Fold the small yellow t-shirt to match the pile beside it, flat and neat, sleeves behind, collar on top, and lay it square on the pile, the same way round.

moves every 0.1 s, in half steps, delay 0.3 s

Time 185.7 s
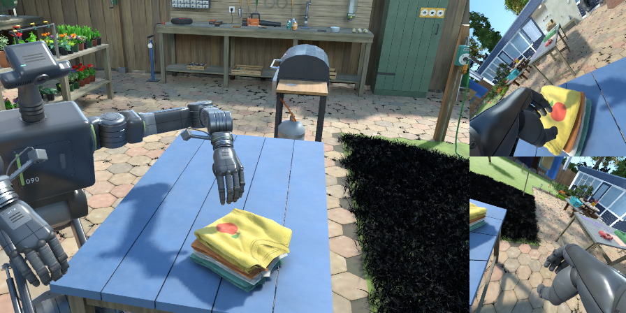C525 R422624395514598511579495439035t515522624i521572625m504572625r488573621l473574609e319601406 L498641489507597477474524594029t515476624i521431625m504431625r487431622l473428610e472616597

L486502503489470493500
L488504502491470492500
L490504501492470494500
L490504501492472494500
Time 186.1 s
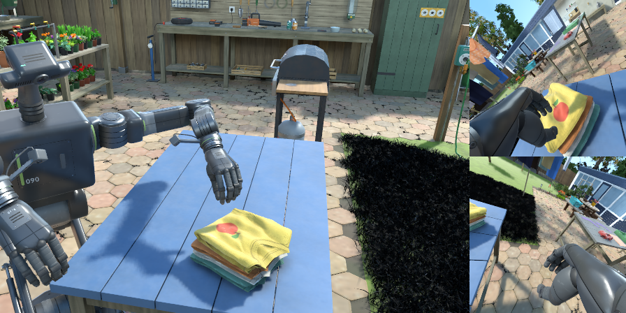C525 R422624395514598511579495439035t515522624i521572625m504572625r488573621l473574609e319601406 L496641489515595473457531585029t515476624i521431625m504431625r487431622l473428610e471615600

L490504501492474494500
L490504501492476494500
L490504501492478496500
L492506501494480496500
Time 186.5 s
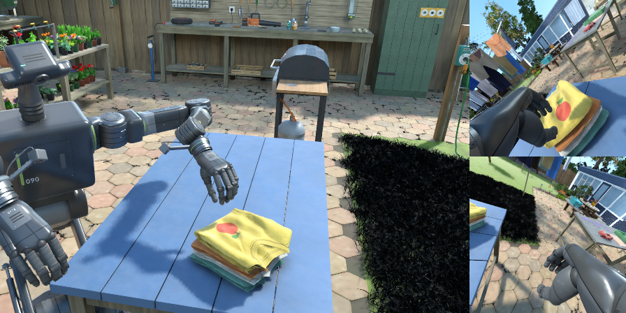C525 R422624395514598511579495439035t515522624i521572625m504572625r488573621l473574609e319601406 L495642489525593472442538572029t515476624i521431625m504431625r487431622l473428610e470615600

L492506501494482496500
L494504502497484497500
L494502502497486497500
hold
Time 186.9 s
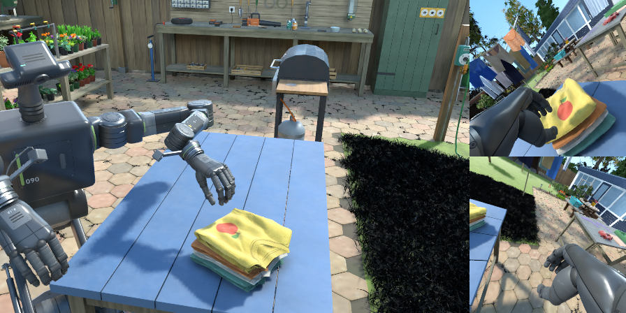C525 R422624395514598511579495439035t515522624i521572625m504572625r488573621l473574609e319601406 L494644489533590471433544560029t515476624i521431625m504431625r487431622l473428610e472616597

hold
hold
L497504499
L497512499
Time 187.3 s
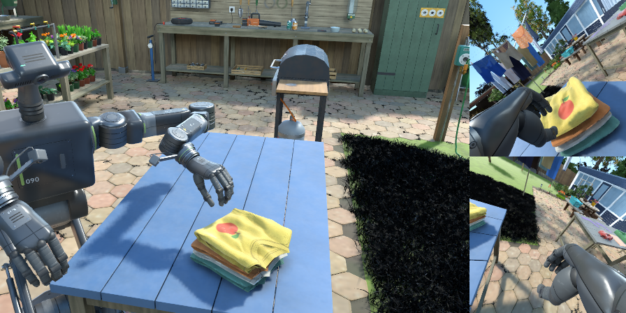C525 R422624395514598511579495439035t515522624i521572625m504572625r488573621l473574609e319601406 L493645490536589472429546554029t515476624i521431625m504431625r487431622l473428610e474617594

L497518499
L499522498
L499524498
L499526498
L500524500499498498500
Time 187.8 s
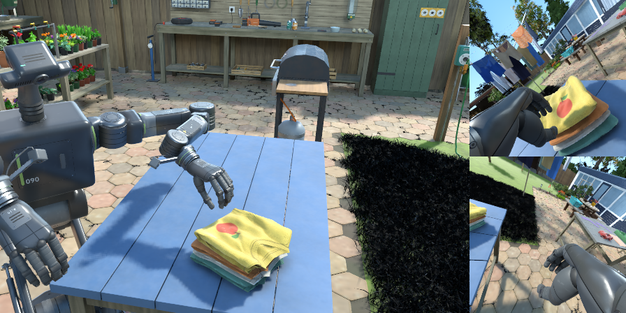C525 R422624395514598511579495439035t515522624i521572625m504572625r488573621l473574609e319601406 L494647489536589472429546554029t515476624i521431625m504431625r487431622l473428610e474618594

L500524500
L499520498
L499514498
hold
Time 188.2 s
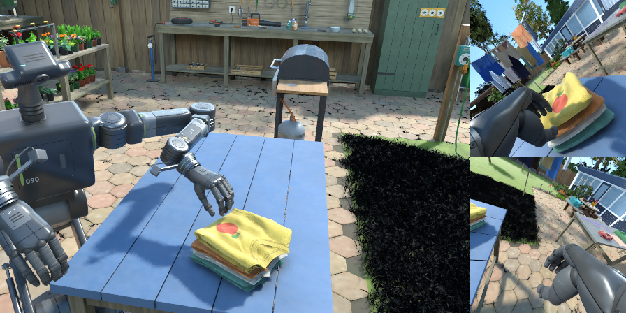C525 R422624395514598511579495439035t515522624i521572625m504572625r488573621l473574609e319601406 L494653489537589472429546553029t515476624i521431625m504431625r487431622l473428610e474618594

L498500501
hold
hold
L498498501497500497500t500494500i500506500m500505500r500505500l500505500
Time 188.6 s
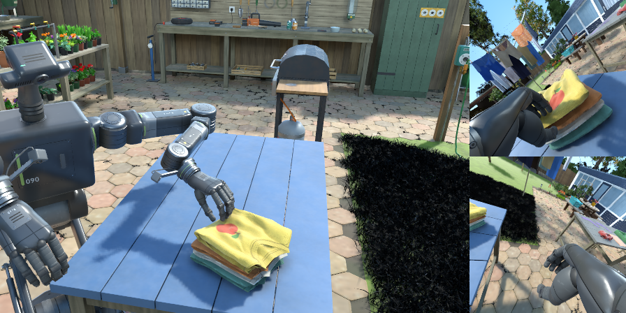C525 R422624395514598511579495439035t515522624i521572625m504572625r488573621l473574609e319601406 L494656489537589472429546553029t515476624i521431625m504431625r487431622l473428610e475619593

L500498500496500493500t500489500i500512500m500511500r500511500l500511500
L500498500495502491500t500488500m500512500r500512500l500511499
L500498500493502492500t500495499i500503499m500501500r500506500
L498498501494500494500t500499500i500503500m500501500
L498498501494500494500t500500499i500501500m500501500r500503500l500503500
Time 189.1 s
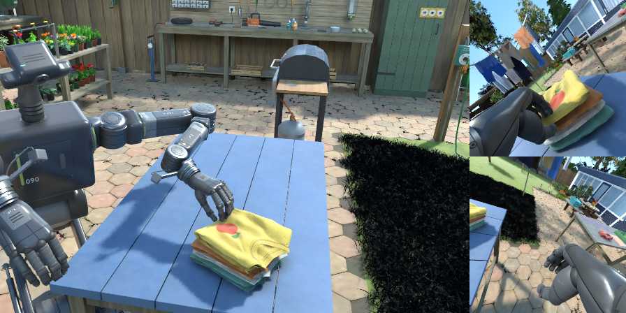C525 R422624395514598511579495439035t515522624i521572625m504572625r488573621l473574609e319601406 L495656488540587470431550552015t515468625i521439626m504438625r487438622l473436610e475619593

L499500498495500491500t500495499i500504499m500504499r500506500l500506500
L500500500495500491500t501491497i499505498m500504499
L500498500493500492500t501490497i499505498m500503499
L500498500494500494500
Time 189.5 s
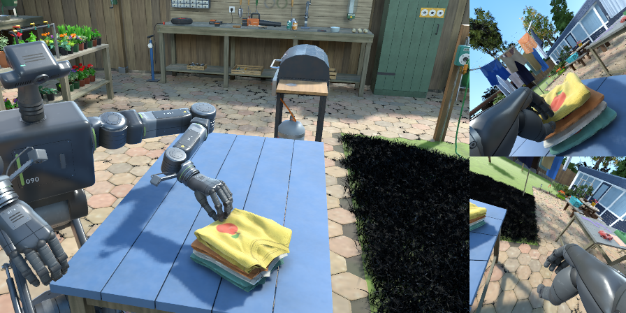C525 R422624395514598511579495439035t515522624i521572625m504572625r488573621l473574609e319601406 L495656488544583466434555550008t515465624i521443626m504441625r487443622l473441609e474619594

L499498498496500495500
Li500504499
L498498501t501494498m500501500r500501500
hold
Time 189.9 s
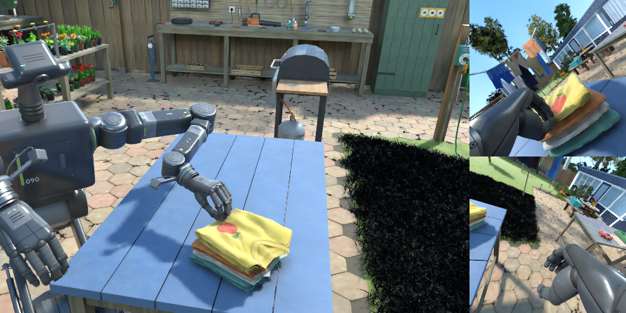C525 R422624395514598511579495439035t515522624i521572625m504572625r488573621l473574609e319601406 L496657488548579463437561548000t515459622i520445624m504444624r487448622l473446609e474620594

Ll500501500
hold
Lt501495499
Lt501496499
L495498497500498500500
L492498496500496500500t500497499i500503499r500501500
L490496495500494500500t500498499
L489496493500494500500t500499500
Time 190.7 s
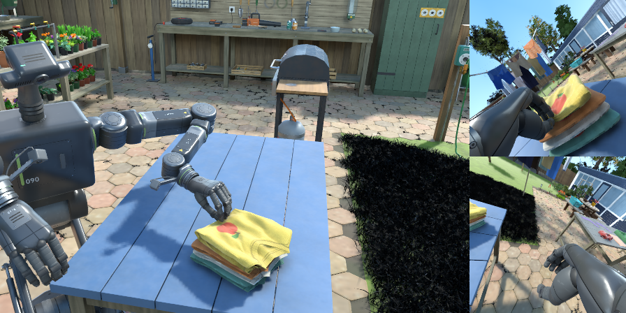C525 R422624395514598511579495439035t515522624i521572625m504572625r488573621l473574609e319601406 L496657488549579463437561548000t515459623i521445625m504445624r487449622l473447609e474620594

L491496492500494500500i500502500
L492498494500494500500t500499500e511500477
L490498495500494500500t500499500l500501500e511500475
L489494493499494498500t501500500r500501500e511504477
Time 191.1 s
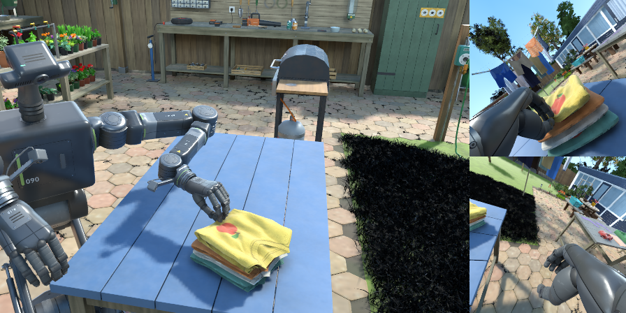C525 R422624395514598511579495439035t515522624i521572625m504572625r488573621l473574609e319601406 L495657487550579464435561545000t515459623i521445625m504445624r487449622l473447609e476622591

L489498493502494499500e511508477
L492496494t500501501i500501500m500500501e506510481
L492496496500498500500
Ll500501500
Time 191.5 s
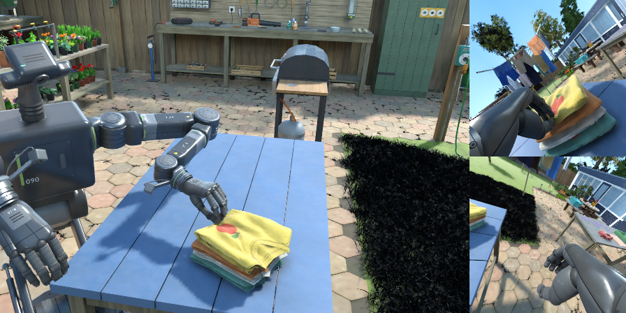C525 R422624395514598511579495439035t515522624i521572625m504572625r488573621l473574609e319601406 L493656485552579467433562542000t515460623i521446625m504445624r487450622l472448609e479623585

Lt500499500i500501500m500501500r500501500l500502500
hold
L498498501r500502500
Li500501500m500501500
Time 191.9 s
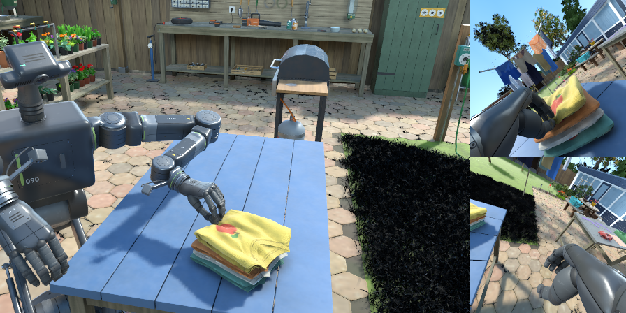C525 R422624395514598511579495439035t515522624i521572625m504572625r488573621l473574609e319601406 L492656485552579468433561541001t515461624i521446625m504445625r487450622l472448609e479624584

hold
L498498501
Ll500501500
Li500502500
L498498501
Li500502499
Lt500498500m500501500r500501500
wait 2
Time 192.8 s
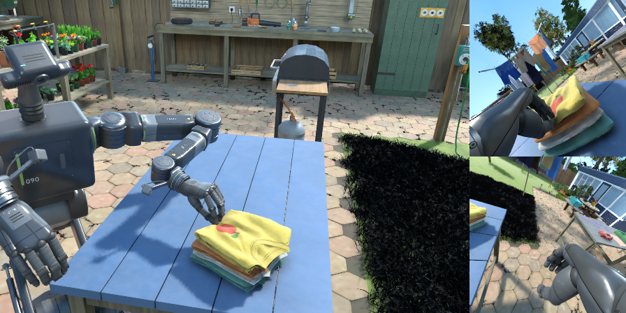C525 R422624395514598511579495439035t515522624i521572625m504572625r488573621l473574609e319601406 L493656485552579468433561541000t515461624i521447626m504447625r487452622l472451609e479624584

L496496501501498502500
Lt500501499i500498500m500497500r500496500l499497501
L496496501501500502500t500508500i500491501m500490501r500489500l498489502
L496496501503500503500t500514500i500485500m500487500r499481500l499482501
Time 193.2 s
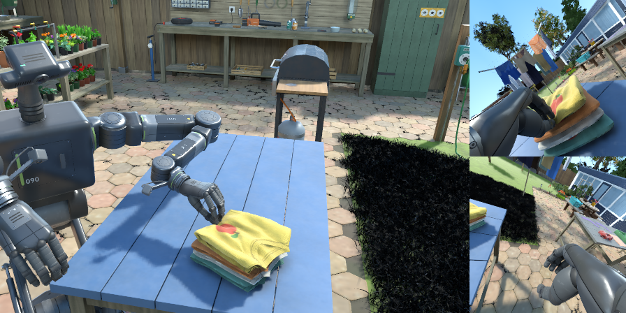C525 R422624395514598511579495439035t515522624i521572625m504572625r488573621l473574609e319601406 L493657485552579468432561541000t515461625i521447626m504447625r487453622l472451609e479624584

L496494501t500513500i500486500m500487500r500486500l501481500
L496494501501500502500r501491500l502489499
L496494501501500504500r501493500l501494499
hold
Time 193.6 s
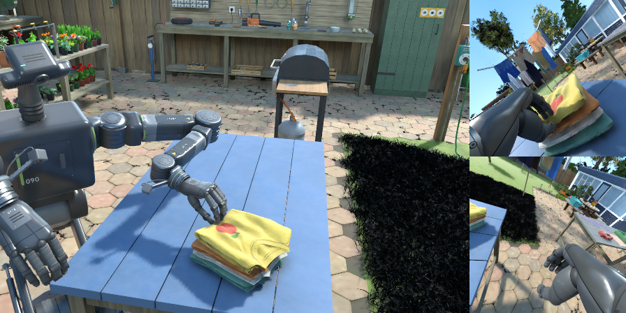C525 R422624395514598511579495439035t515522624i521572625m504572625r488573621l473574609e319601406 L492656485551581470431559542018t515470625i521437626m504437626r487439622l471437610e479623584

L496494501503500501500r500497500
L496496501503500503500t500501500
L496496501
L496494501501500504500
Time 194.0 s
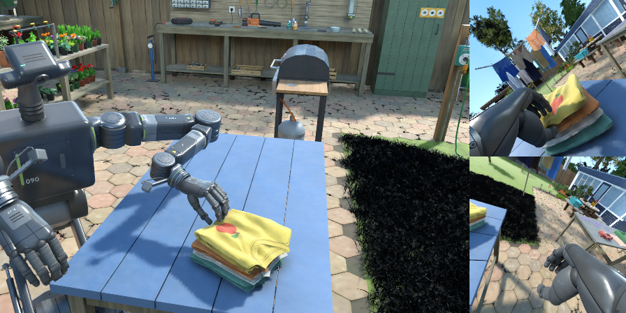C525 R422624395514598511579495439035t515522624i521572625m504572625r488573621l473574609e319601406 L492656485549582470430557542029t515475624i521431626m504431626r488430622l472428609e479623584

L494486500
L491478499503500503500
L488474496503500503500
L486474490504500505500
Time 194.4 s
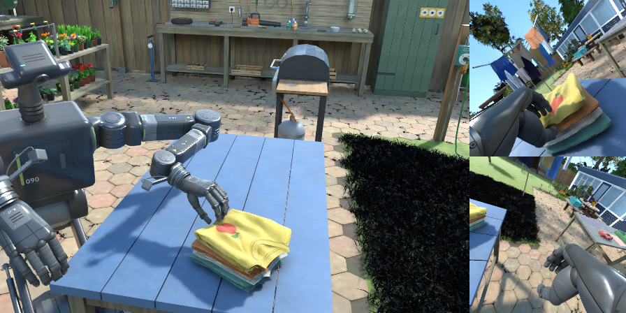C525 R422624395514598511579495439035t515522624i521572625m504572625r488573621l473574609e319601406 L491655485547584472428555543030t515476624i521431626m504431626r488430622l472428609e479623584

L483482487
L482492483501500504500
L480498477
L480496473501500502500
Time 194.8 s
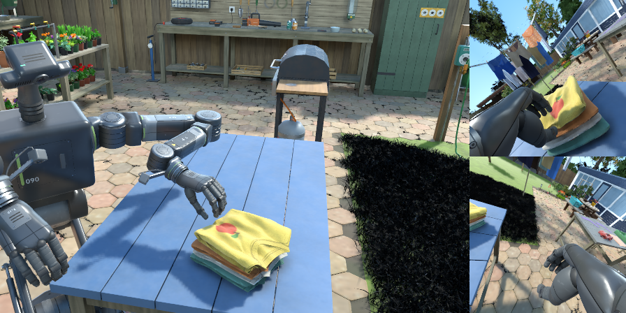C525 R422624395514598511579495439035t515522624i521572625m504572625r488573621l473574609e319601406 L489651484544586473427552544030t515476624i521431626m504431626r488430622l472428609e480622582

L480496471
L480498471
L483498474502500499500e508500455
L486498477
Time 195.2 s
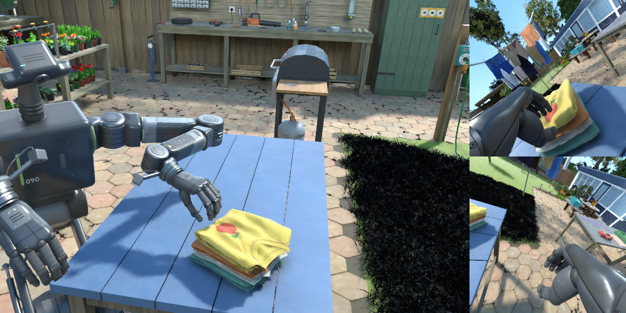C525 R422624395514598511579495439035t515522624i521572625m504572625r488573621l473574609e319601406 L486650479543587474426550544030t515476624i521431626m504431626r488430622l472428609e482623574

L491496486
hold
hold
L498504501t500501500i500499500m500499500r500499500l500499500
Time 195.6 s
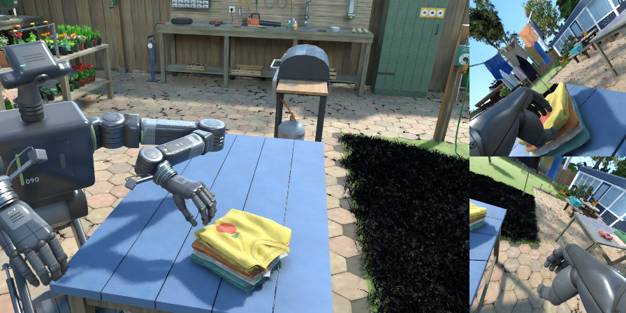C525 R422624395514598511579495439035t515522624i521572625m504572625r488573621l473574609e319601406 L483651473543587475426550545030t515476624i521431626m504431626r488430622l472428609e484624566

L497514497498502501500
L498518494497504499500
L499518496
L497516497499502498500
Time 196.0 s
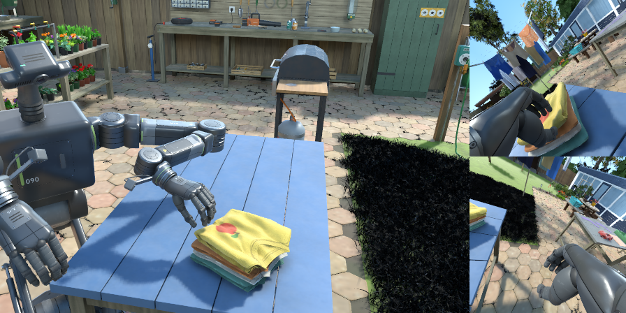C525 R422624395514598511579495439035t515522624i521572625m504572625r488573621l473574609e319601406 L482651473543587475426550545031t515476624i521430626m504430626r488430622l472428609e484624565

L497516497497504497500
hold
L498502501
hold
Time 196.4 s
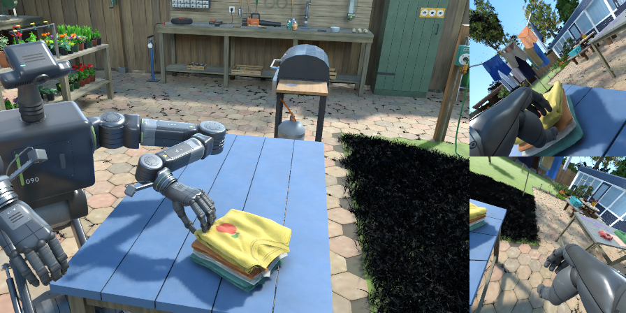C525 R422624395514598511579495439035t515522624i521572625m504572625r488573621l473574609e319601406 L482655472543586473427551546032t515477624i521430626m504430626r488429622l472427609e484626565

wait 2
L500498500499500496500t500495500i500506500m500506500r500506500l501505500
L500498500496500495500
L500500500496500493500i500506500m500506500r500506500l500505500
L500500500495500491500t500496500i500507499m500506499r500506500l500505500
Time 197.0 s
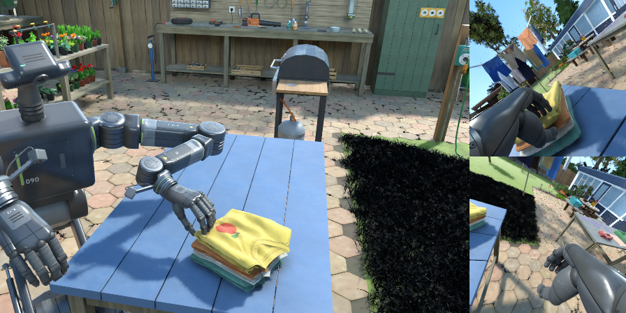C525 R422624395514598511579495439035t515522624i521572625m504572625r488573621l473574609e319601406 L482657472543585471428552546032t515477624i521430626m504430626r488429622l472427609e484627566

L499500498495500491500t500496500i500506499m500506499r500506500l500505500
L499498498495500491500t500496500i500506500m500506500r500506500l500505500
L500498500495500491500t500496500i500504500m500505500r500506500l500505500
L500500500496500493500t500496500i500505500m500505500r500506500l500505500
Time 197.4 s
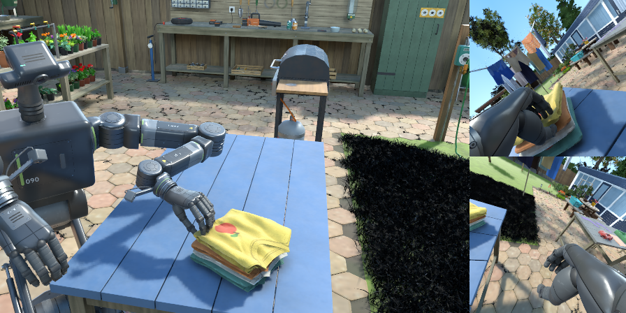C525 R422624395514598511579495439035t515522624i521572625m504572625r488573621l473574609e319601406 L483657471548582468431557544017t515471624i521438625m504438625r488438622l472434609e484628566

L500500500496500493500t500496500i500506500m500505500r500506500l500505500
L500500500495500491500t500501500i500506500m500505500r500506500l500505500
L502502499495500491500t500501500i500507500m500506500r500506499l500505500
L502502499496500493500i500508498m500507499r500505499l500506500
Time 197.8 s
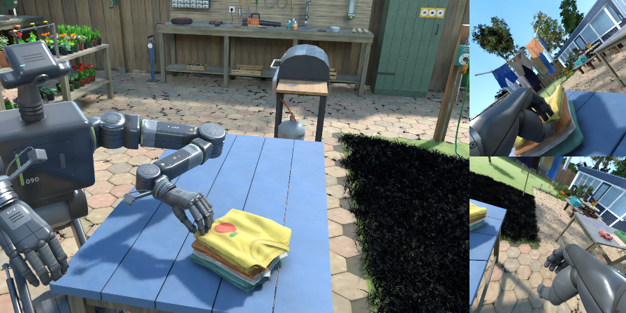C525 R422624395514598511579495439035t515522624i521572625m504572625r488573621l473574609e319601406 L483657471552578466435563542008t515467625i521443626m504444626r488445622l472441609e484630565

L502504499496500495500t500497500i499505499m500503499l500506500
Lt501490498i499505498m501503498
Lt501485497i499506498m501504498l501503500
L502502499t502485496i499508497
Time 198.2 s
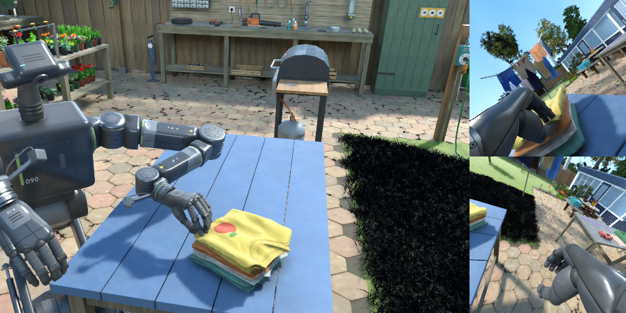C525 R421624395514598511579495439035t515522624i521572625m504572625r488573621l473574609e319601406 L484656470557574463438568540005t515470625i522450626m503449627r488452621l472447609e483631565

Lt501485496i499509497m500505498
Lt502484495i499510496m500507497
Lt502482495i499511496
Lt502482494
hold
